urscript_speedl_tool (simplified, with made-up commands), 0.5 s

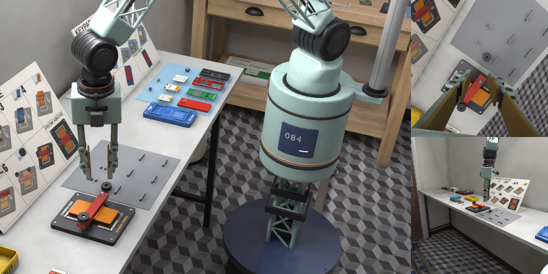R -217 941 1207, 0 100 -2, 99 0 16, 42. Camera 1051, 4 56 83, 100 -7 0

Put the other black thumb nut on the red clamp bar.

speedl(in_tool([0.060, 0.024, 0.008, -0.03, -0.01, -1.48]), a=5)
rq_move(193)
